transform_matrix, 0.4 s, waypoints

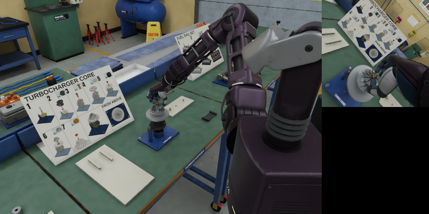R 326 -503 174, 0 0 -100, 88 -48 1, 10, tips 14 23 90, 14 56 91, 5 36 62, -8 34 55, -18 33 50. Base. Camera 252 360 716, 6 -84 -54, -100 -5 -3
matrix: 0.478 0.879 0.004 0.326 0.879 -0.478 -0.003 -0.503 0.000 0.005 -1.000 0.174; gripper: 0.010; thumb: 0.014 0.023 0.090; index: 0.014 0.056 0.091; middle: 0.005 0.036 0.062; ring: -0.008 0.034 0.055; little: -0.018 0.033 0.050
base: 0.000 0.000 0.000

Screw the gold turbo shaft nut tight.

matrix: 0.480 0.877 0.004 0.327 0.877 -0.480 -0.002 -0.503 0.000 0.005 -1.000 0.174; gripper: 0.003; thumb: 0.014 0.028 0.090; index: 0.014 0.051 0.091; middle: 0.005 0.037 0.062
